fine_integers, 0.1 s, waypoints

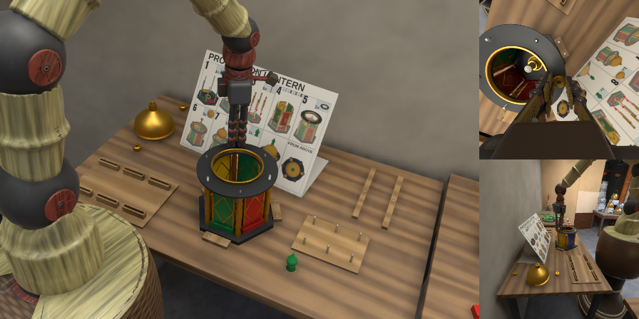R 556 -21 197, 0 0 -100, 72 69 0, 23. Base. Camera -234 -559 929, 64 42 -65, 58 -81 4
55569,-2087,19687,12352,28883,37,2272,0,0,0

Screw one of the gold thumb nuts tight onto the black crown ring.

55505,-2103,19735,23753,20531,1,9,-4,8,-1
